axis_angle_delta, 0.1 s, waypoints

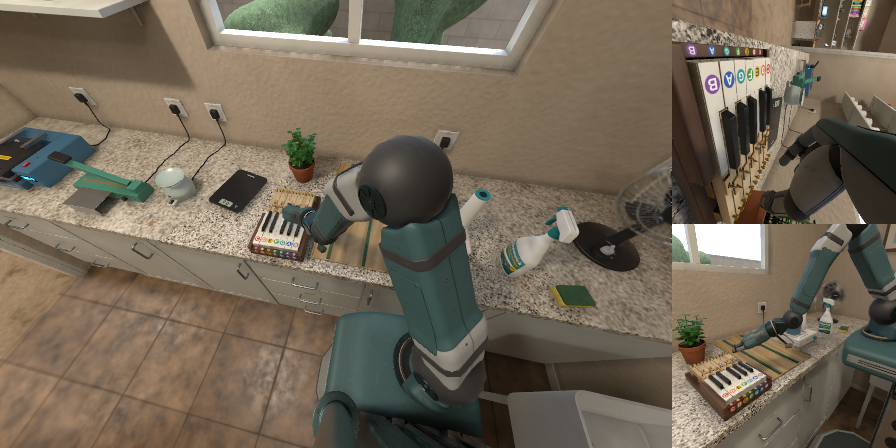R 465 395 136, 80 7 -59, -4 100 6, 25, tips 15 20 124, 15 75 126, 6 44 72. Base. Head 10 56. Camera 10 186 757, 55 10 -83, 17 -98 0

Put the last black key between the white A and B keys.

position: 0.4 -2.6 2.1; rotation: -0.03 0.84 -0.55 10.1; gripper: 5.0; thumb: 0.0 -1.7 0.0; index: 0.0 1.6 0.0; middle: 0.0 0.0 0.1
base: 0.0 0.0 0.0
